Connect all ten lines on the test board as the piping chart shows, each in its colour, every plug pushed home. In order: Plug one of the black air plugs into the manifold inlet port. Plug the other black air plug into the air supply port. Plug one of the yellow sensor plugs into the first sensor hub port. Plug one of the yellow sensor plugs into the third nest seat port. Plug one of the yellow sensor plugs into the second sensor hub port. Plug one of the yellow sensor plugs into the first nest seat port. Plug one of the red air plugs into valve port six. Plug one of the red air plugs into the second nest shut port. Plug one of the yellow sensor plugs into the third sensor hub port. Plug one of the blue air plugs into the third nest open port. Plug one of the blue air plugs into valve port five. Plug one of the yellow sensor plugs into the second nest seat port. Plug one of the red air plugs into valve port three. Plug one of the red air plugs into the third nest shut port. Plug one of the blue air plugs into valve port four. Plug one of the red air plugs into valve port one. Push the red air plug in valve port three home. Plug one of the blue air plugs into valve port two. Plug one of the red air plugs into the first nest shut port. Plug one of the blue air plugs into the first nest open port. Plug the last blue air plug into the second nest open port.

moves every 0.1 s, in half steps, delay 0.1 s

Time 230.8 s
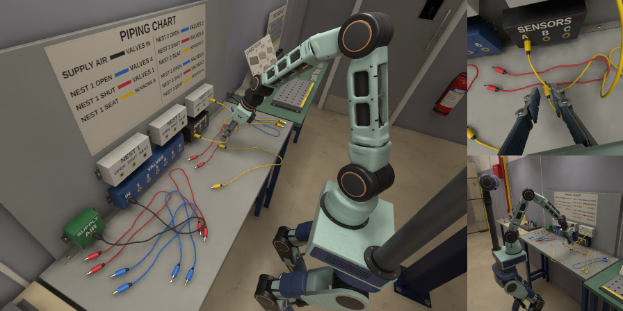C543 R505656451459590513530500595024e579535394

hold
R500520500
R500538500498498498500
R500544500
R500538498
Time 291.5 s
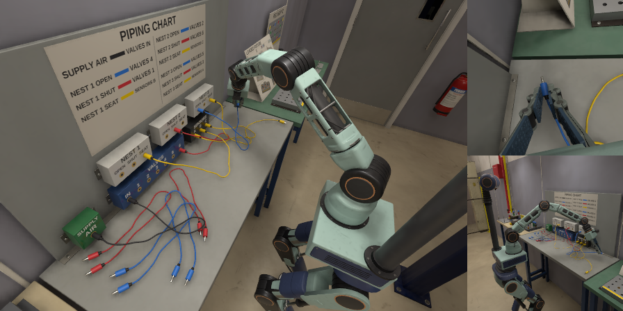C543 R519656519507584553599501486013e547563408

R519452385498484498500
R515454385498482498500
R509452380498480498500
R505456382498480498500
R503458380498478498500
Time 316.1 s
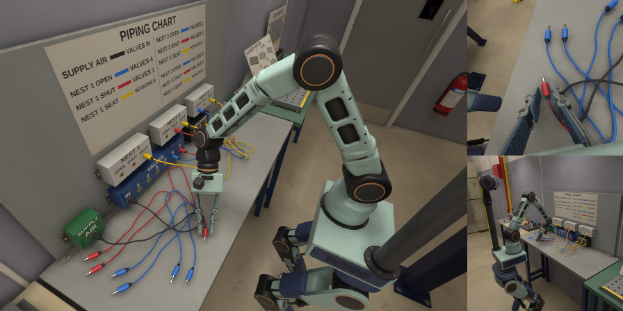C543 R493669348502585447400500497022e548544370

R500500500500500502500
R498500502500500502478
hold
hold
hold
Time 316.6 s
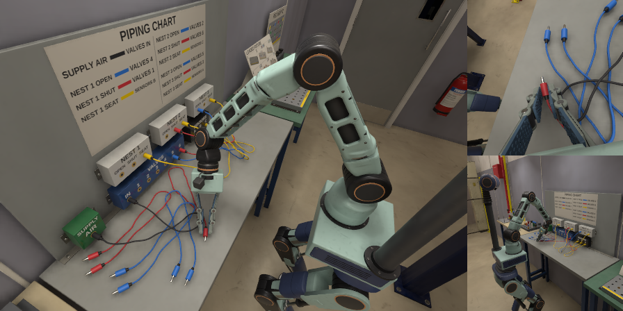C543 R493669348501585447400499497014e548544370

hold
hold
hold
hold
R500486502
R499470506e517486490
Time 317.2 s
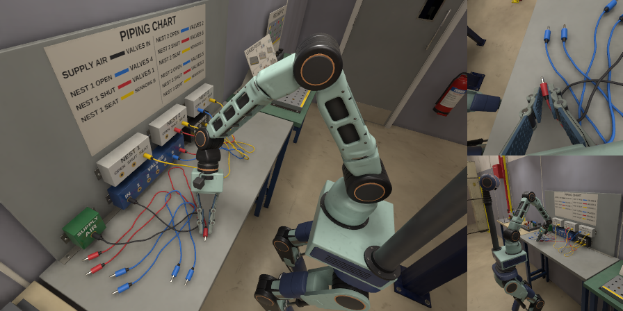C543 R493669348501585447400499497013e548544370

R499444510e529476487
R497428514500502500500
R489430527500512500500
R480438540498522500500
R473442554498538500500
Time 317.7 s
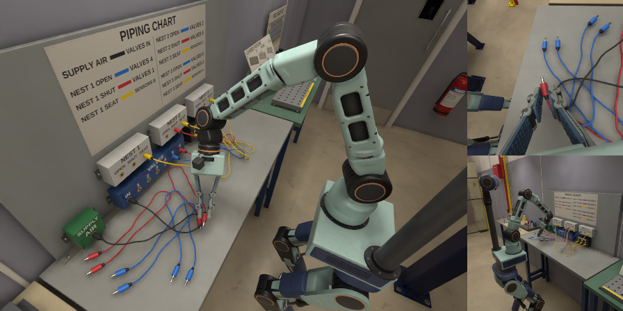C543 R491653353497585447400499504013e557538368

R470444561498554500500
R470446563498564500500
R466450565498570500500
R464460563500572502500
R464470559500574502500
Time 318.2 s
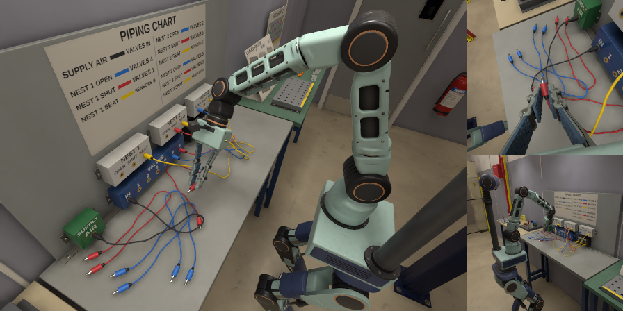C543 R483638371469584456418499557014e569532369

R465482553500574502500
R461494551500576502500
R460512544500576502500
R458526538500576502500
R459546532500574500500
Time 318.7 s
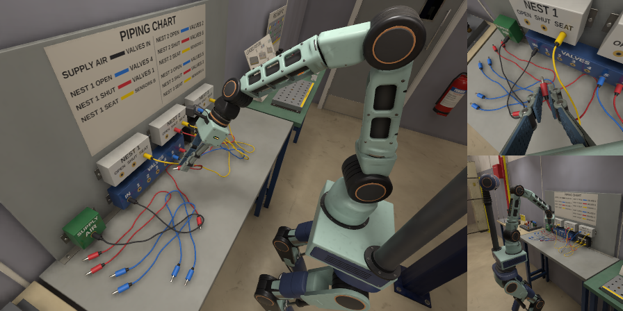C543 R472636385446583486475500597013e577529365

R457558528500572500500e442520456
R460560520502560502500e431528445
R464556515504546502500
R471548513502532500500
R475540512502522500500
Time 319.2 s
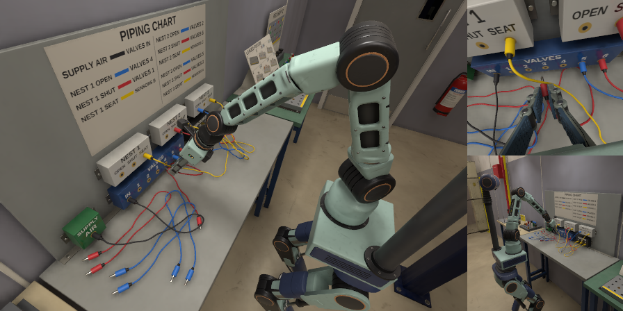C543 R462651391446582517530500595013e562535354

R479536510502512500500
R483532506500506502500
R487526507
R489516505500500500500
R494508501
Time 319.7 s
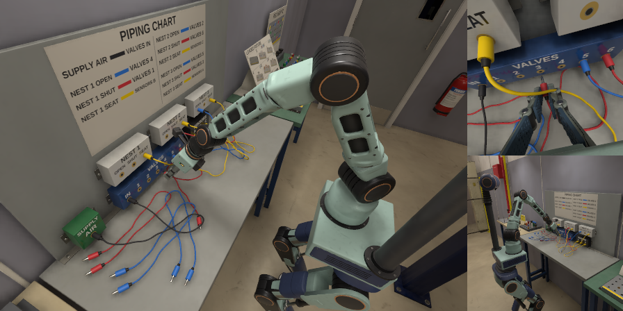C543 R457659394447582522539501592013e552541351

hold
hold
R494500501
R486502503500498500500
R486502505
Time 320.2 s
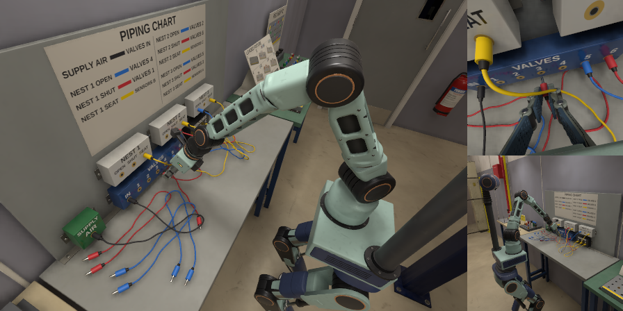C543 R455660394447582522539500592013e550542351

R487500505
R489500505
R489500505
R487498505
R486498503
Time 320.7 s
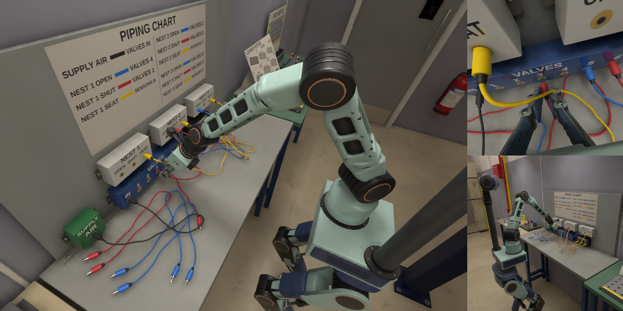C543 R452660395448582522538500592013e548544351

R482498504
R477500508
R473498510500498502500
R467498511
R469500511
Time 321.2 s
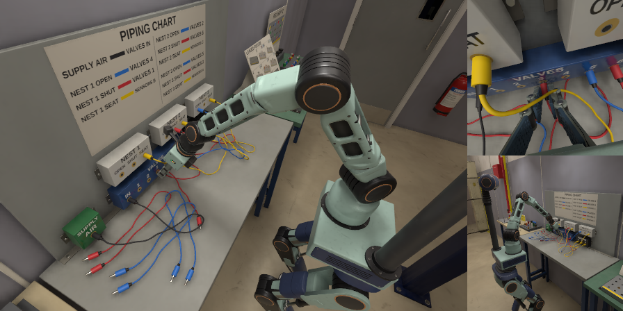C543 R450660396449584520538501593014e545546351

R475500510
hold
hold
R486500505
R494500501
R500500498
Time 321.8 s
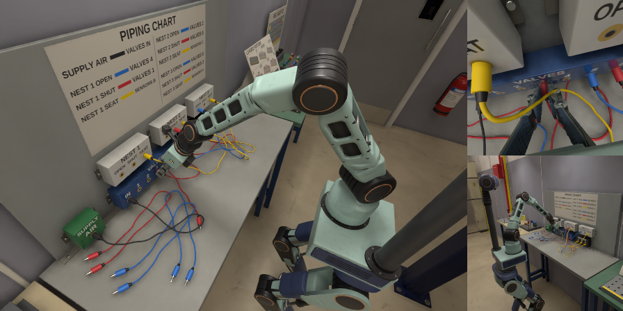C543 R449660397449583520538501593014e545546351

R504498498
hold
hold
R502498496500500500511
hold
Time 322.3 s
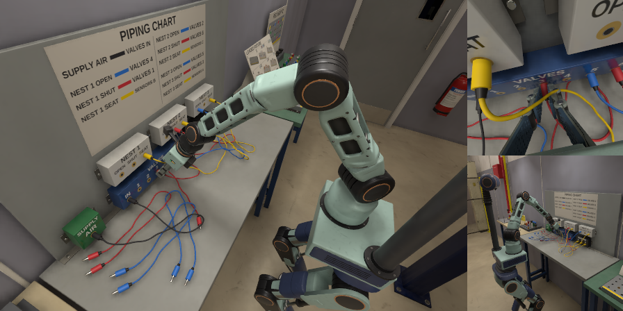C543 R449660397447582521538501593014e546545352

hold
R502500500
R502500500
R506486499
R514470495
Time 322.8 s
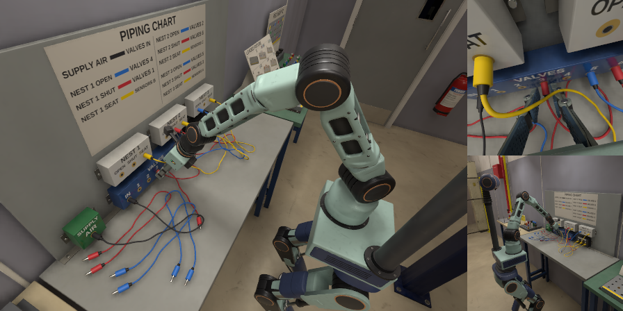C543 R450660396447582521538501593025e546545352

R525454488
R532438485500494498500
R536436483500480498500
R536440485498466498500e565460538
R538440483499448494500
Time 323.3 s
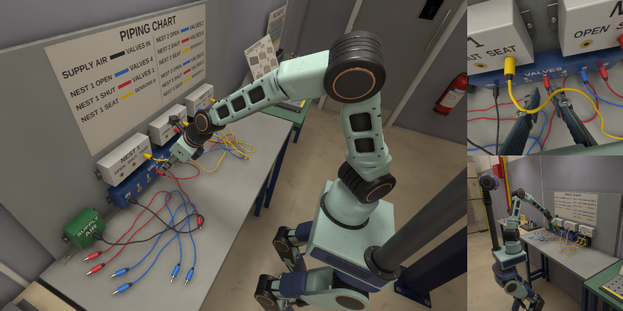C543 R457647393446582517531500595025e559537351

R542434478501434494500
R540440478500426496500
R537454473499424494500
R533470469501424494500
R533482465503422494500
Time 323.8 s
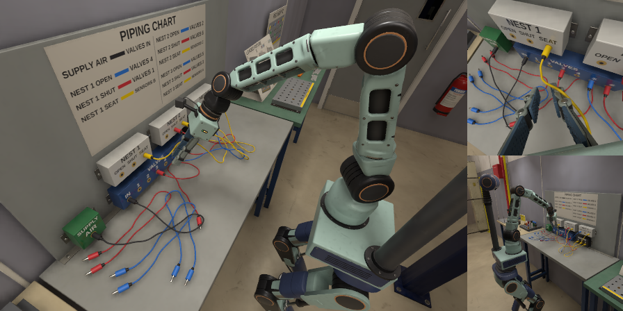C543 R468631387449585486472500596025e572530363

R532500463503422494500
R528518458502422496500
R528532454502422496500
R528538454504424496500e447526505
R527548452504426496500
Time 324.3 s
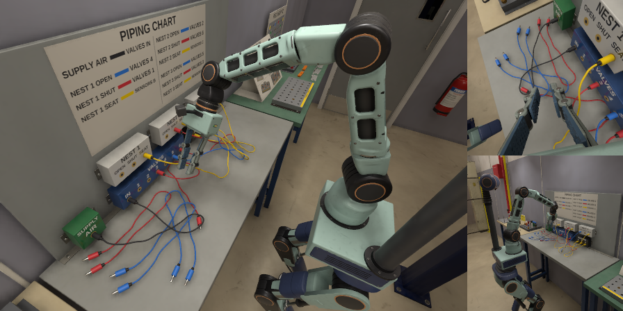C543 R476632378471588461418499558025e565534368

R525554450504430498500
R526556454504436500500
R524552458504446500500
R519546466504458500500
R512536477502472500500
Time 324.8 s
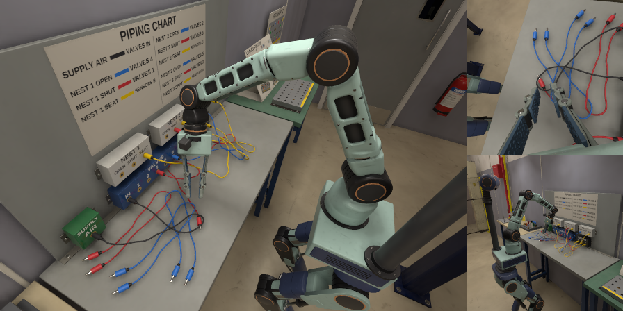C543 R483645365501590456400499495025e553540368

R510530483500484500500
R507526487500492500500
R505522490502496500500
R503518494
R500510498500500500500
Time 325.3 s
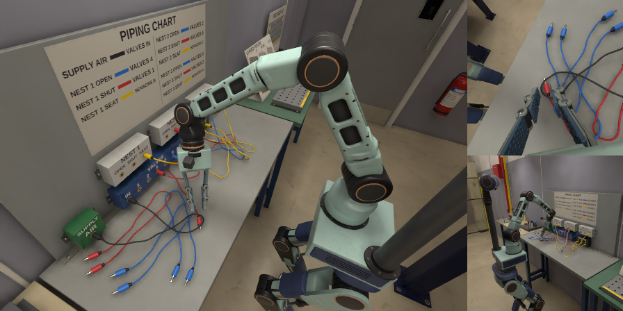C543 R486655359510591459403499475025e549543367

hold
R500500500
hold
R500500498500502500489
R501498494504514500500
R501498486508530501500
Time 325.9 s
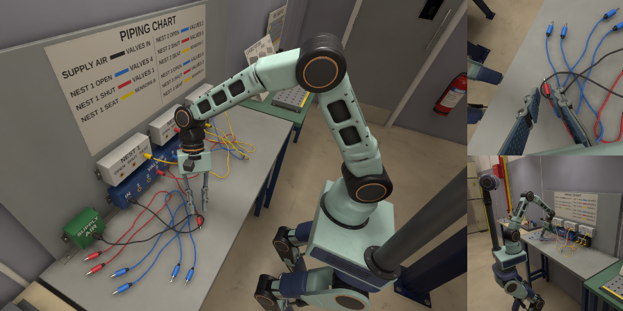C543 R486657358510591459403499475022e549543367

R500500478512548501500e537472465
R498502474518564500500
R499502472520574498500
R496504474520578496500
R494510477519580492500
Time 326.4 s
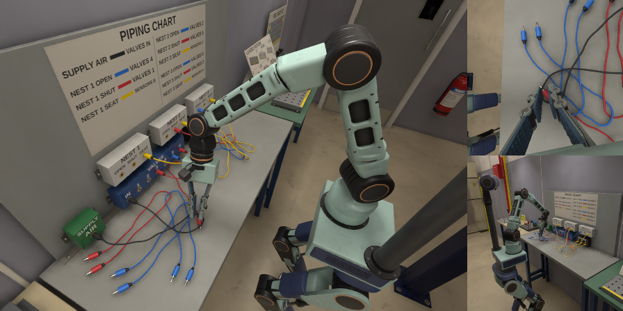C543 R486657352492595471403500524014e559536357

R494514477517578490500
R496514482513568489500
R497514490511554491500e491512451
R496516496507540493500e488514461
R496516496505524494500
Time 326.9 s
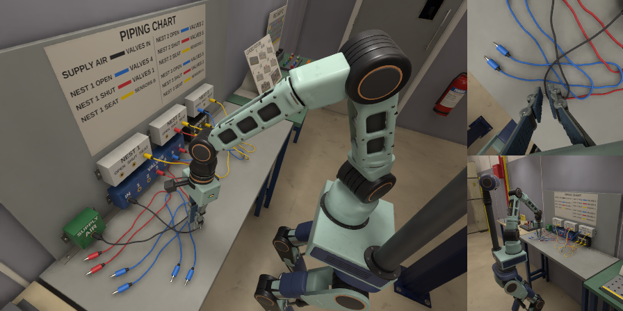C543 R484660347488599492439499579014e561536344

R498524498502514496500
R502534498
R502532500
R500522502
R500510500
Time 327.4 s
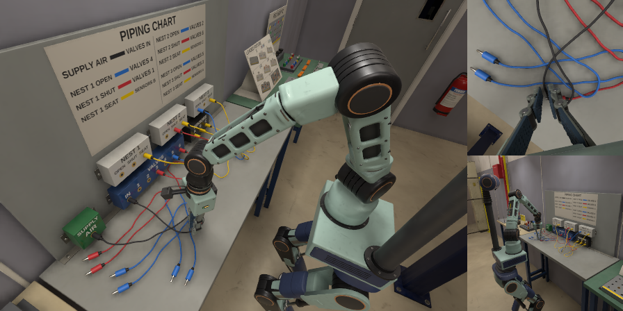C543 R484667346491599495449500586014e556540340

R500504498500500500486
hold
hold
hold
hold
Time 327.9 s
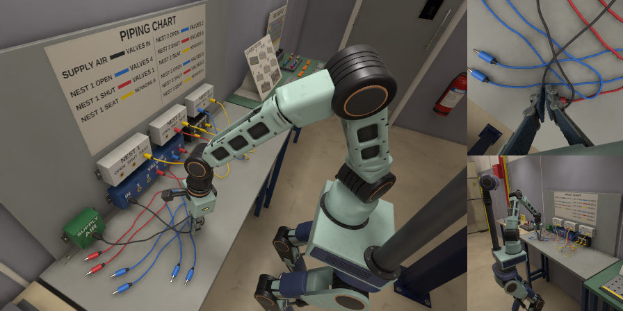C543 R484669346491599495449500586004e555541340

hold
hold
hold
hold
R500486500
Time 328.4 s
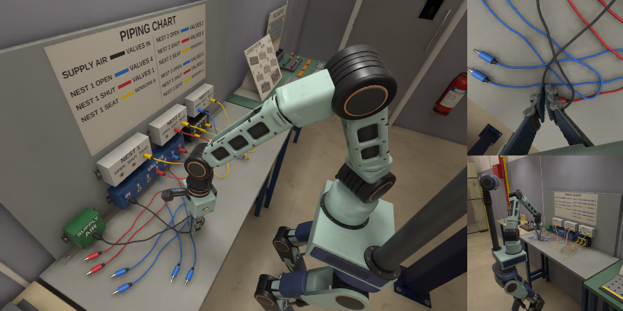C543 R484669346491599495449500586004e555541340

R496470496
R490458479
R483458462500500500500
R477484450
R475516447
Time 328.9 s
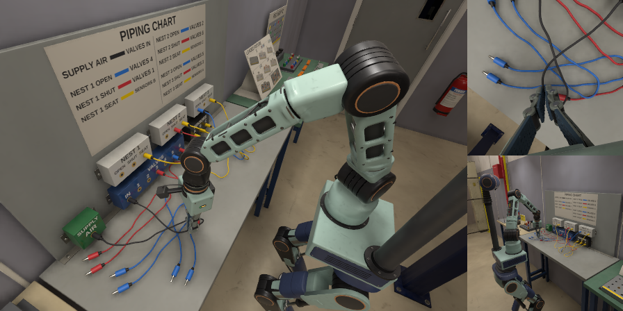C543 R483662343491599495449500586004e559539339

R481534462
R492532481
R497524492
R500516498498500500512
R500508498
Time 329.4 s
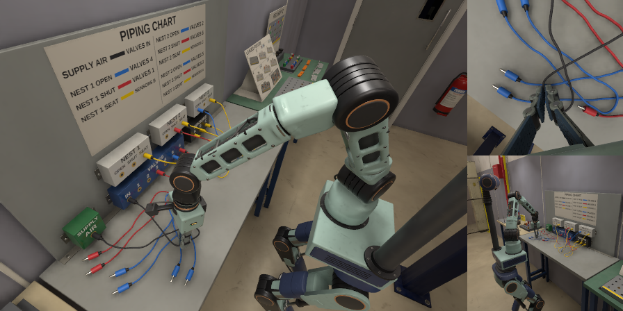C543 R478667333491599495449499586004e554543334

R500502500
hold
R500498500
R500484500
R500470500500498502500e518490498
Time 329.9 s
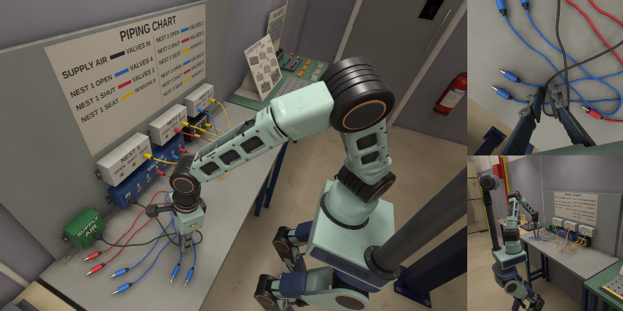C543 R478668333491599494449500586016e553544334

R502464504500490504500
R505466509498478504509
R508468523493460507500
R515474536489442509500
R518480544487432511500
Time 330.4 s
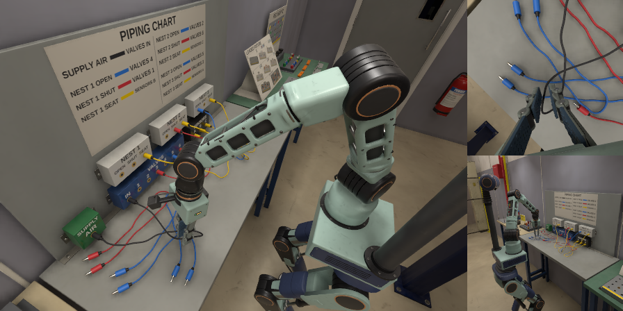C543 R479659335488599490435500576023e559539340

R518486548485428511500
R516492548481426506500
R513494549482426504500e471512554
R514498547484434502500e466518543
R512502541484442500500e464522539
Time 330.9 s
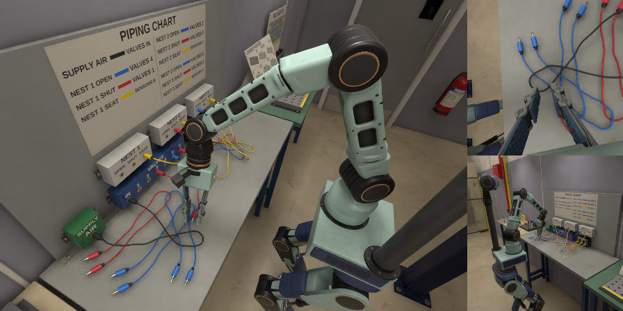C543 R484655349494595469402500518025e558537358

R509504535488454501500
R506504525492468499500
R505504514494478499500
R501506510496484500500
R500504504498490500500
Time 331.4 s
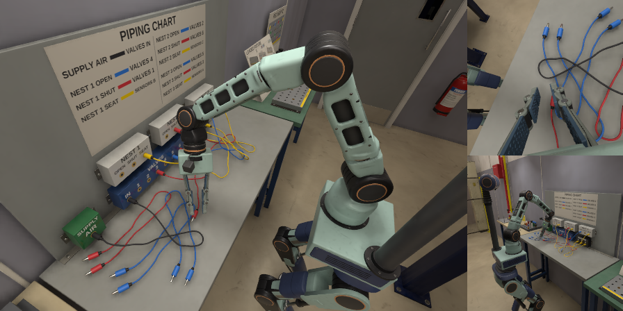C543 R486656357508591459402499479025e550542366

hold
hold
R499492508504502498490
R498484520508502501500
R496492540514504503500
